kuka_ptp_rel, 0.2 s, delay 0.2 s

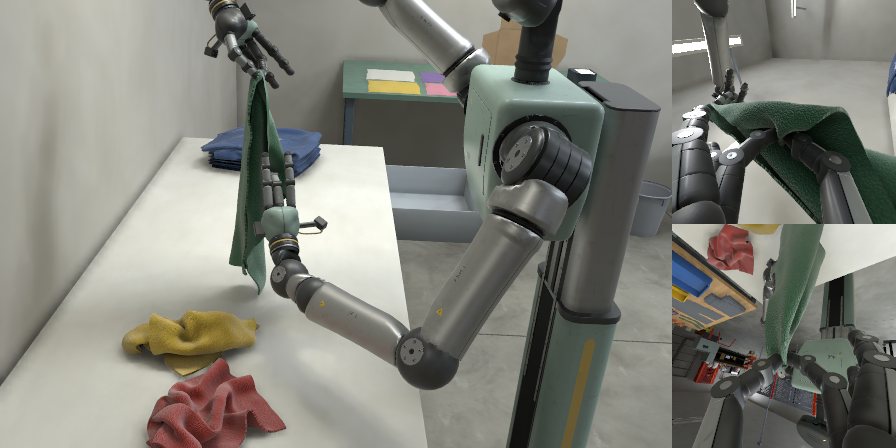R joints 134 19 -146 57 -27 108 -68, 568 -138 1321, -49 56 -67, -56 -79 -25, 0, tips 0 -10 143, 23 78 145, 0 8 147, -23 82 144. L joints 28 23 -57 93 5 38 44, 532 -104 1098, 23 -80 55, 16 -53 -83, 0, tips 0 8 146, 23 -85 142, 0 -10 147, -23 -84 143. Torso joints 757. Base. Camera 410 1269 1625, -1 -91 -41, -100 -1 5

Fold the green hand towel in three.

R: PTP_REL {A1 0.08, A2 -0.15, A3 0.22, A4 0.12, A5 -0.21, A6 -0.17, A7 0.10}
R: GRIP(0.0)
L: PTP_REL {A1 -0.18, A2 0.28, A3 0.12, A4 0.27, A5 0.07, A6 0.13, A7 0.10}
L: SET_index({index_x 0.0, index_y 0.8, index_z 0.6})
SET_base({forward 12.2, left -54.0, turn_left -0.14})
